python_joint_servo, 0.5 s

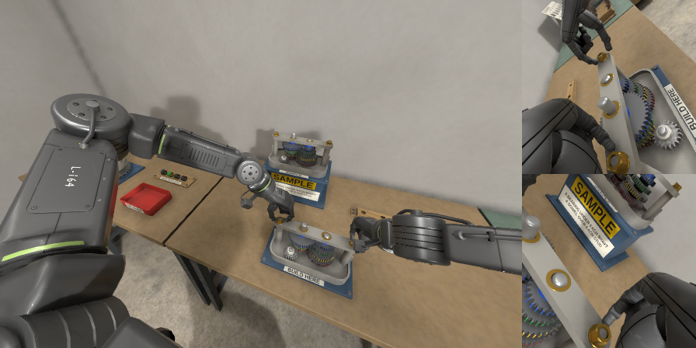R joints 117 40 -128 128 54 -52 85, 465 -101 143, -1 -1 -100, 95 30 -1, 16, tips 13 20 104, 13 58 105, 5 37 59, -8 34 52, -18 33 47. L joints 119 45 -133 114 117 -28 -25, 463 108 141, 1 2 -100, -31 95 1, 15, tips 13 -20 104, 13 -59 105, 5 -37 58, -8 -34 51, -18 -33 47. Torso joints 774. Base. Camera 133 33 577, 73 31 -62, 39 -92 0
right.servo_j([2.049, 0.705, -2.228, 2.236, 0.940, -0.913, 1.487])
right.gripper.move(0.016)
right.move_thumb(0.013, 0.020, 0.104)
right.move_index(0.013, 0.058, 0.105)
right.move_middle(0.005, 0.037, 0.059)
right.move_ring(-0.008, 0.034, 0.052)
right.move_little(-0.018, 0.033, 0.047)
left.servo_j([2.078, 0.779, -2.325, 1.995, 2.035, -0.484, -0.433])
left.gripper.move(0.015)
left.move_thumb(0.013, -0.020, 0.104)
left.move_index(0.013, -0.059, 0.105)
left.move_middle(0.005, -0.037, 0.058)
left.move_ring(-0.008, -0.034, 0.051)
left.move_little(-0.018, -0.033, 0.047)
torso.move(0.774)
base.move(0.000, 0.000, 0.000)

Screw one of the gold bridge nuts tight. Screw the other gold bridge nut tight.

right.servo_j([2.038, 0.819, -2.247, 2.104, 1.419, -0.526, 0.423])
right.gripper.move(0.015)
right.move_thumb(0.012, 0.020, 0.104)
right.move_middle(0.005, 0.036, 0.062)
right.move_ring(-0.008, 0.034, 0.055)
right.move_little(-0.018, 0.033, 0.049)
left.servo_j([2.153, 0.746, -2.379, 2.202, 1.041, -0.576, 1.083])
left.move_middle(0.005, -0.037, 0.062)
left.move_ring(-0.008, -0.033, 0.055)
left.move_little(-0.018, -0.033, 0.050)
